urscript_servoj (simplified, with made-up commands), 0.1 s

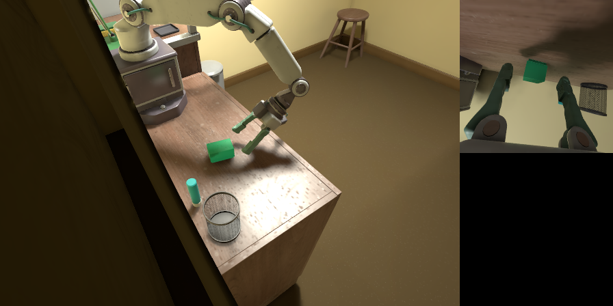R joints -34 83 57 -29 82 -25, 389 138 50, -20 -72 -66, 96 -27 -1, 81. Camera 838 -151 572, -60 32 -74, 53 85 -6
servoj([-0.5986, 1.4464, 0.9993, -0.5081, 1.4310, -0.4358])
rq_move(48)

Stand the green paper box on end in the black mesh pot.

servoj([-0.5798, 1.4720, 1.0346, -0.5263, 1.3724, -0.4156])
rq_move(102)
